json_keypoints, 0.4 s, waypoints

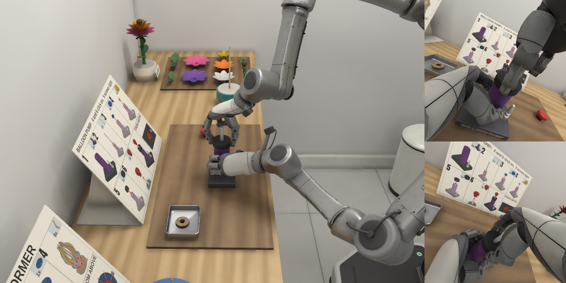R 700 12 146, -1 1 -100, 96 -27 -1, 48, tips 13 18 134, 26 82 135, 7 83 136, -11 46 60. L 701 10 80, 43 -75 -50, -87 -49 -1, 39, tips 14 -22 134, 25 -76 135, 7 -79 135, -10 -77 131. Base. Camera 568 1084 906, 12 -81 -58, -99 -14 -2
{"right": {"points": [700.3, 10.7, 266.1, 666.7, 21.2, 146.4, 732.5, 2.8, 145.8], "thumb": [13.2, 18.1, 134.2], "index": [26.2, 81.9, 135.4], "middle": [7.5, 83.4, 135.6], "ring": [-10.6, 45.8, 60.5]}, "left": {"points": [649.5, 100.9, 140.0, 675.1, -4.1, 80.1, 726.6, 24.8, 80.5], "thumb": [13.9, -22.0, 133.6], "index": [25.0, -76.0, 135.4], "middle": [7.0, -78.6, 135.2], "ring": [-10.1, -77.3, 130.7]}, "base": [0.0, 0.0, 0.000]}

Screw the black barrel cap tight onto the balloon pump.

{"right": {"points": [700.9, 10.9, 267.1, 679.7, 28.0, 147.2, 721.6, -5.6, 147.0], "thumb": [16.4, 55.0, 124.0], "index": [23.9, 65.5, 132.2], "middle": [6.3, 65.9, 130.3], "ring": [-11.6, 46.3, 60.0]}, "left": {"points": [649.2, 101.3, 134.6, 681.3, 0.3, 74.1, 719.6, 22.0, 74.3], "thumb": [13.9, -56.0, 122.6], "index": [22.8, -56.4, 130.1], "middle": [5.8, -67.9, 131.8], "ring": [-10.1, -72.1, 129.7]}}
